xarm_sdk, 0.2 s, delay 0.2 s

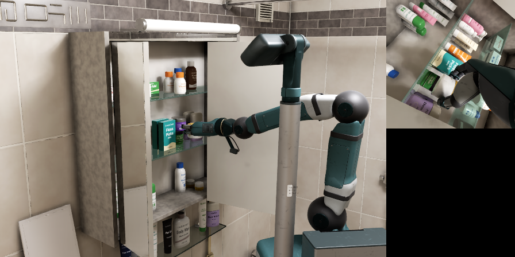R 440 369 299, 97 18 -17, -17 98 9, 53, tips 15 11 124, 21 78 126, 4 79 126. Camera -1052 516 623, 97 -9 -21, -9 -100 0
arm.set_servo_cartesian([439.6, 368.8, 298.8, 153.7, 78.8, 163.8])
arm.set_gripper_position(466)
arm.move_thumb(15.4, 10.9, 124.4)
arm.move_index(21.5, 77.8, 125.6)
arm.move_middle(4.2, 79.4, 125.7)

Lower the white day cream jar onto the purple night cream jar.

arm.set_servo_cartesian([476.1, 387.8, 364.1, 153.0, 78.7, 161.7])
arm.set_gripper_position(337)
arm.move_thumb(15.0, 22.0, 123.5)
arm.move_index(21.3, 71.5, 125.1)
arm.move_middle(4.3, 74.4, 124.9)
